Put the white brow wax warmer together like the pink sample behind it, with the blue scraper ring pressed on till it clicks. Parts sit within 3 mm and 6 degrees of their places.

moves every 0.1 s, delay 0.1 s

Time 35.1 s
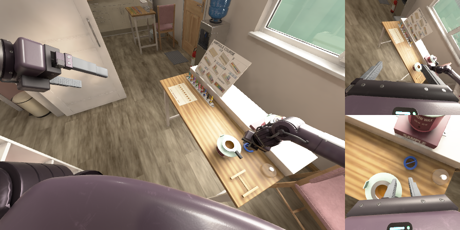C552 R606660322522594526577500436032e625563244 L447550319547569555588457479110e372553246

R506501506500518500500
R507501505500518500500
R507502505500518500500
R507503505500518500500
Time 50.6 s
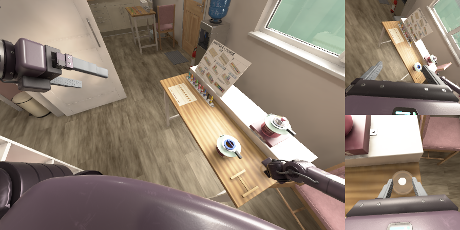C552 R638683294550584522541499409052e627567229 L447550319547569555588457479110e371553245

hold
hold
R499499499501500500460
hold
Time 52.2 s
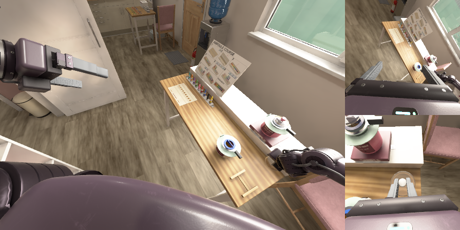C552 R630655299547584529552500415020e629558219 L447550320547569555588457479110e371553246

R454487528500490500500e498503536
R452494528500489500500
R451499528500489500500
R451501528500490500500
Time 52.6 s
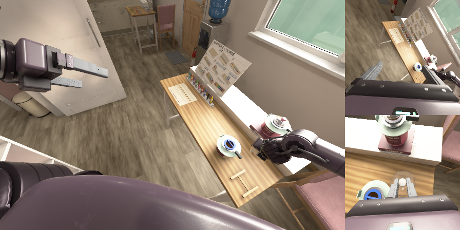C552 R610650311541584535565500424020e629560232 L447550320547569555588457479110e372553245

R451502527500491500500
R453504526500491500500e482510544
R462508521500494500500e482509537
R474510514
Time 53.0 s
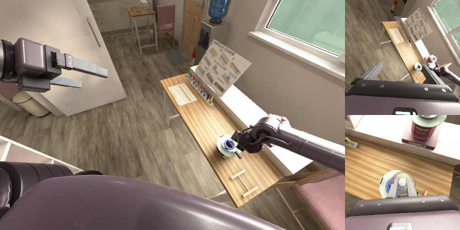C552 R590652323536584540575499434020e622565252 L447550319547569555588457479110e372553245

R486507506
R496502500501499500500
hold
hold
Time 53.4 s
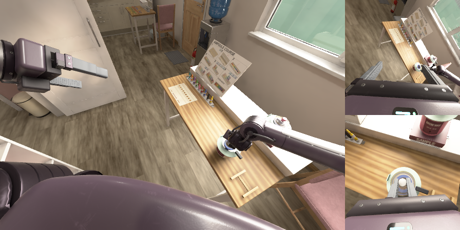C553 R585655326536584541576499435020e618568258 L447550319547569555588456479110e372553245

hold
hold
R500500501
hold
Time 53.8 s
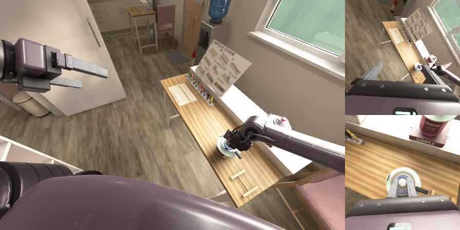C552 R585655326536584541576500435020e618567258 L447550319547569555588457479110e372553245

R501499499
hold
hold
hold
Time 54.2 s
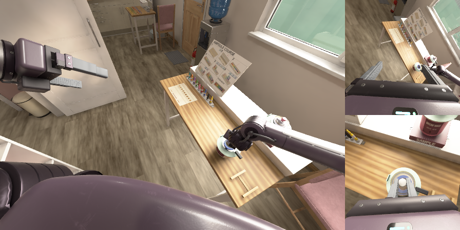C552 R585655326536584541576500435020e618567258 L447550319547569555588457479110e372553245

R500505499
R500511499
R500512498
R500510498
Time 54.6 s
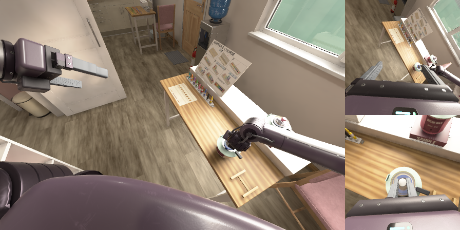C552 R585658327536584541576500435020e618568258 L447550319547569555588457479110e372553245

R501508499
R501507499
R500504499
hold
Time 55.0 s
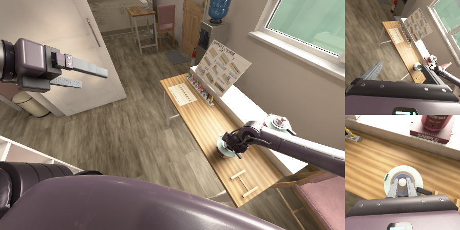C552 R585661327536584541576500435020e618570258 L447550319547569555588457479110e372553245

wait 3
R501500498
hold
R500500498
hold
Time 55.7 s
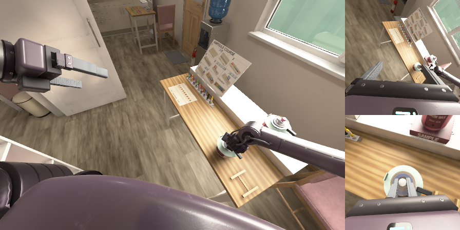C552 R585662326536584541576500435020e618570258 L447550319547569555588457479110e372553245

hold
hold
R500500499500501500520
hold
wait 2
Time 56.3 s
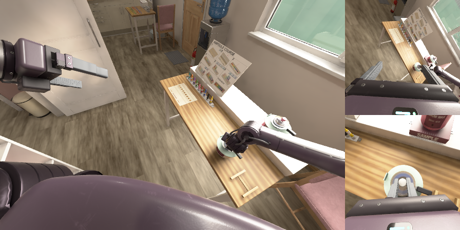C552 R585662326536584541576499434020e617570259 L447550319547569555588457479110e372553245

hold
hold
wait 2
R497491495
R493483491500500500530
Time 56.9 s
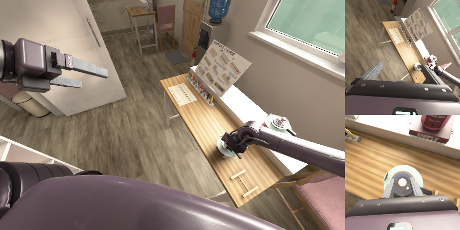C552 R585662326536584541576499434040e617570259 L447550319547569555588457479110e372553245

R490473487
R488466485500500500540e499485509
R488460485500500500540e496472516
R488460486500500500540e494460520
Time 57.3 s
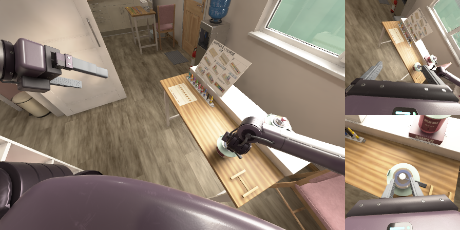C552 R580651321536584541576500435046e618567260 L447550319547569555588457479110e372553245

R491467489499501500540e491459519
R495476492499501499536e491465516
R498487495e494479509
Re498493504
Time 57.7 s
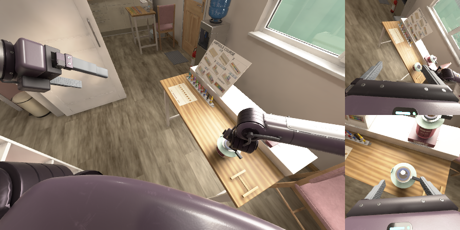C552 R576637317536584541576500435103e615551267 L447550319547569555588456479110e372553245

hold
hold
hold
R500499499
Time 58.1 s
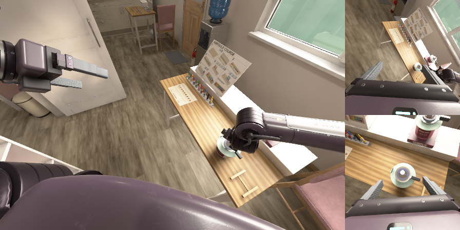C552 R576636317536584541576499434110e614549268 L447551319547569555588457479110e372553245

hold
hold
hold
hold
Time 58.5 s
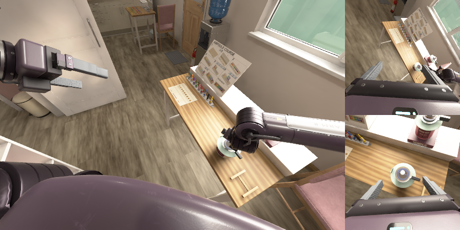C552 R576636317536584541576499434110e615549268 L447551319547569555588457479110e372553245

hold
hold
hold
hold
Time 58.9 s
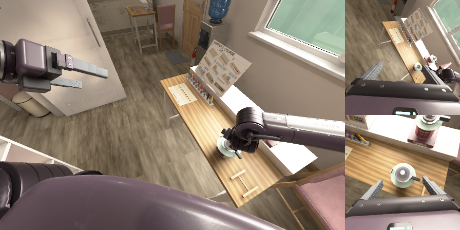C552 R576636317536584541576499434110e614549268 L447551319547569555588457479110e372553245

done
